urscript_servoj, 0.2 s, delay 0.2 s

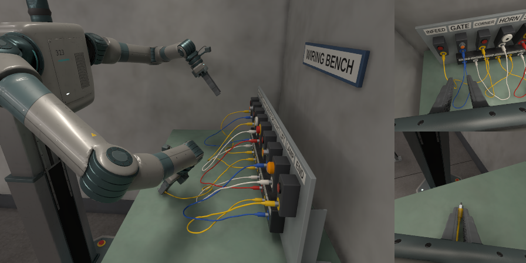R joints 57 23 -93 89 96 -72 -91, 409 -8 17, -52 28 -81, 48 88 0, 13. L joints 59 71 -56 125 57 -76 52, 611 405 321, 57 0 -82, 1 -100 0, 34. Torso joints 859. Base. Camera 667 -794 607, -13 91 -38, 99 12 -3
servoj([0.9918, 0.4026, -1.6159, 1.5620, 1.6781, -1.2601, -1.5839]) # right
rq_move(230) # right
servoj([1.0289, 1.2435, -0.9751, 2.1745, 1.0026, -1.3346, 0.9044]) # left
rq_move(186) # left
set_torso([0.859])
set_base([0.000, 0.000, 0.0000])

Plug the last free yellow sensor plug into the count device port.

servoj([1.0040, 0.4110, -1.6099, 1.5879, 1.6846, -1.2693, -1.5652]) # right
rq_move(255) # right
set_base([0.000, 0.000, 0.0002])
